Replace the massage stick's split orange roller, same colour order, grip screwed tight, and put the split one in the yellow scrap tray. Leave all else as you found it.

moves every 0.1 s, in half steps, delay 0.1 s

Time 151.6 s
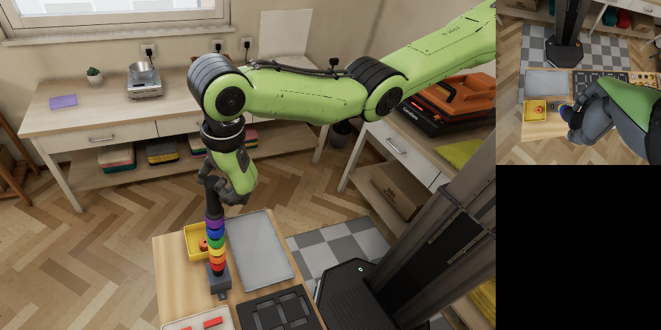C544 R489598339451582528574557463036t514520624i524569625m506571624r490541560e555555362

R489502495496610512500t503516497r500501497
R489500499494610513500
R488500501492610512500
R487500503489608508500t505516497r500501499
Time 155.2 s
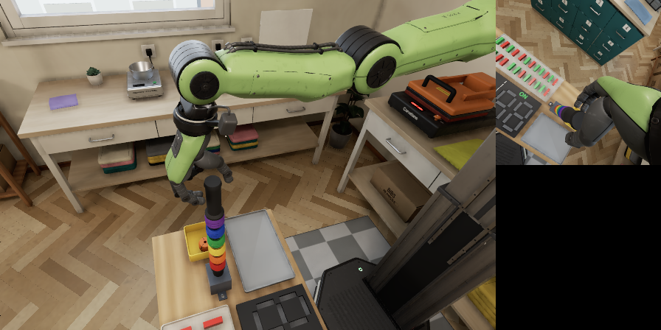C544 R488598339543587524423550460050t515514625i523579625m506579626r490540566e551548368

R511502492513384502500
R512502495513386500500
R510502498513386497500
R511506501512384493500
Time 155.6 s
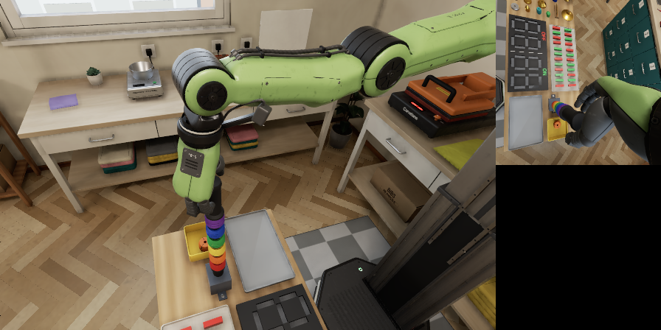C544 R488598339505584554477554419050t515514625i523579625m506579626r490540566e553548364

R510502503512384490500
R509502504508384488500
R508502506505384489500t500505500i500495500m500494500
R505502509502384492500
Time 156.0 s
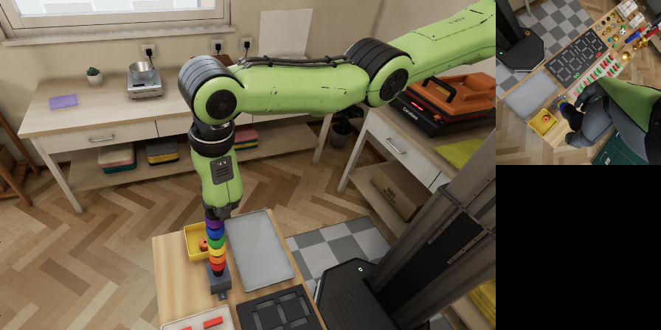C544 R489598339460581543555559441049t515515625i523579625m506579626r490540566e555554362

R504502511500388491500t500505500i500495500m500494500
R501502512500394487500t500504500i500495500m500494500
R498500508501414485500t499500500i500495500m500494500
R498502504501454489500i500495500m500499500
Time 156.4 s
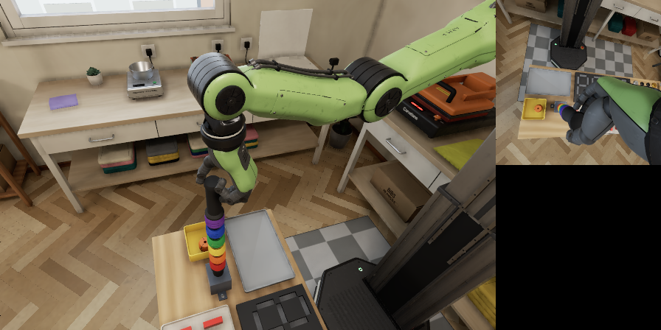C544 R489598339447584508584554493038t516519625i523573625m506572626r490540566e555559364

Ri500495500
R497502501t500505499i500499499m500497498
Rt501510498i500497499m500494498r500501498
R498502499500512504500t500508499r500500497
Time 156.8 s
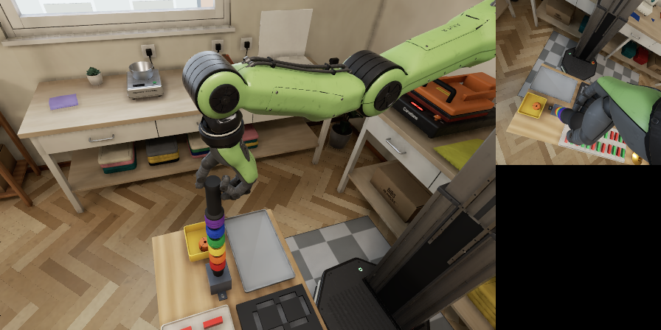C544 R489598339450587497586550510036t515519625i524570626m506570625r490540566e555557364

R499502497499544511500t500508499i499496500r500500497
R498504495499574515500t501510498i499495499m500492498r500500497
R495504491500596513500t502512498r500500497
R491502491502608510500t503514498m500491498r500500497
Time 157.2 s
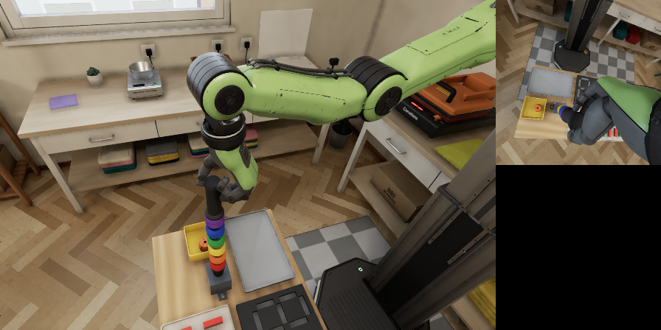C544 R489598339447583517580555478035t514519624i524568625m506570625r490540561e556558363

R490502493500610509500t503517497i499496499r500501497
R488502496496610512500r500501497
R488500501494610513500
R487500503492610512500r500501498
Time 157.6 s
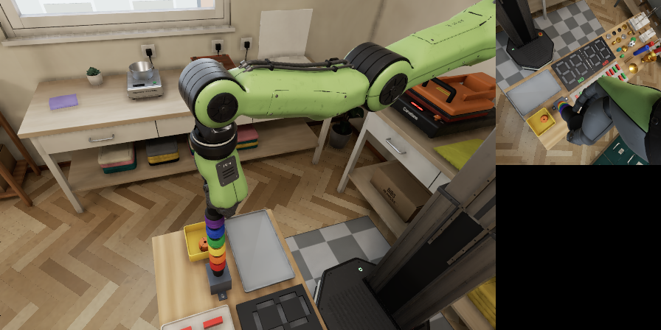C544 R489598338467581549544559432036t514518625i523568625m506569625r490541558e554552362

R488500505489612508500
R488498507488612505500
R488498510487610503500t507517497r500501499
R490500511489610499500
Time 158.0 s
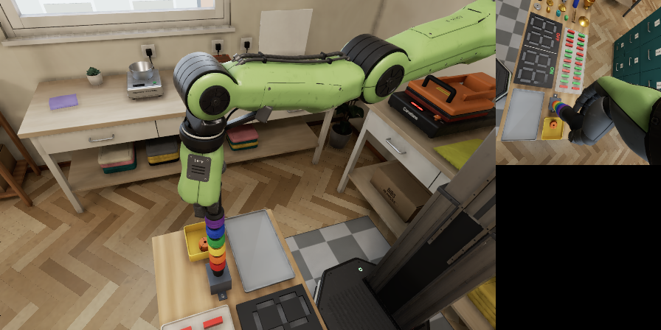C544 R488598338511585552468553421034t512520624i523569625m506570626r490542556e552549365

R492502512488610496500
R495502511490610493500t505513497i499493498m500489496
R496502512492610489500
R499504511495610488500
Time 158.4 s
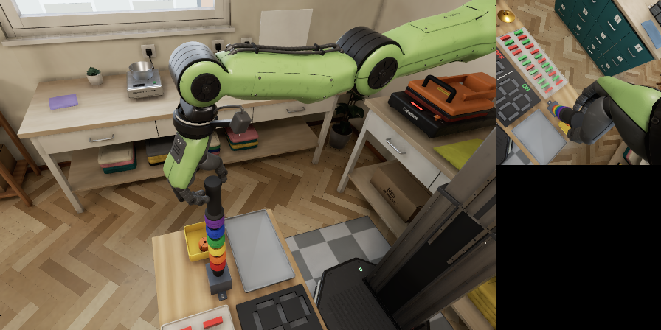C544 R487598339542587526424549458033t515522624i523570625m506571626r490543555e551548368

R502504510495610488500
R505502509496610489500
R507502508498612490500i500494499m501491497
R509502504498612490500
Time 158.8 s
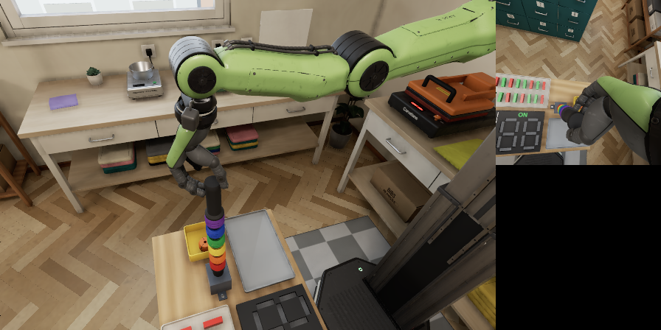C544 R487598340552584482419555522034t516520624i523569625m505570625r490543555e551553371

R511502501499612493500t500516497
R510500498500606491500
R509500495504592488500
R506500492504570488500t500510498i499498499m500495499
